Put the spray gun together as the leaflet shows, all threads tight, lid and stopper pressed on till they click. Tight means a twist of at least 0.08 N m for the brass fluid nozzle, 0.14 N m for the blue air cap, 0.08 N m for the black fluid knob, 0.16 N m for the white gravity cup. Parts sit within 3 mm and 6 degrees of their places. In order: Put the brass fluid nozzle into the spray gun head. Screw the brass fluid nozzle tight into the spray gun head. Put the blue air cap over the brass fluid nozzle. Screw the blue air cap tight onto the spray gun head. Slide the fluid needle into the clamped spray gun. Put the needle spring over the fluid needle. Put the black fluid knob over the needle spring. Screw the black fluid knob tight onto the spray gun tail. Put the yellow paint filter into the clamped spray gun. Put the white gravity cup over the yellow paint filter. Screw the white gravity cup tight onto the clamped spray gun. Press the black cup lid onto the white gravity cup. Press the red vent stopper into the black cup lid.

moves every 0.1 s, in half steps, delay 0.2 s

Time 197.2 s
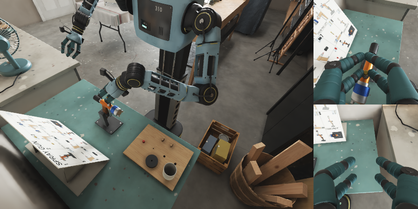C549 R373623454457571444421501562036t519474631i519526631m481526631r481474631e431543540 L447622368432569522531500595000t519504631i519491630m481489631r481512631e556611363

hold
L502504501
hold
L502500501
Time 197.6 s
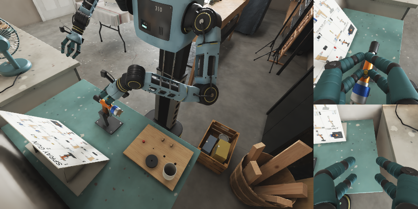C549 R373623454457571444421501562036t519474631i519526631m481526631r481474631e431543540 L447624368432570522531500595000t519504631i519491630m481489631r481512631e557611364

hold
hold
hold
hold
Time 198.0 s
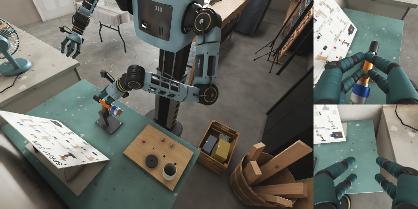C549 R373623454457571444421501562036t519474631i519526631m481526631r481474631e431543540 L447624368432569522531500595000t519504631i519491630m481489631r481512631e557611364

L506498500
hold
hold
hold
Lr500495498
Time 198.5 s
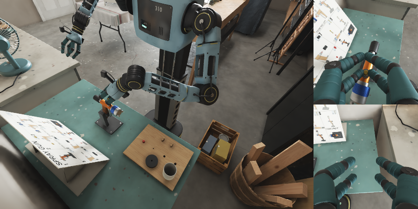C549 R373623454457571444421501562036t519474631i519526631m481526631r481474631e431543540 L448624368432570522531500595000t519504631i519491630m481489631r481512631e557611364

Lt500504500i500498500m500500499r500500499
Lt500519502i500484502m500487501r500513501
Lt500530501i500473501m500476500r500523500
Lt500528500i500474500m500476500r500523500
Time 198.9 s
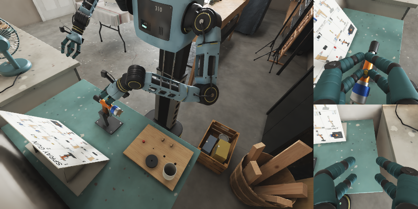C549 R373623454457571444421501562036t519474631i519526631m481526631r481474631e431543540 L448624368432570522531500595005t519509631i519488631m481487631r481514631e557611364

hold
Li500493499
hold
Li500499500
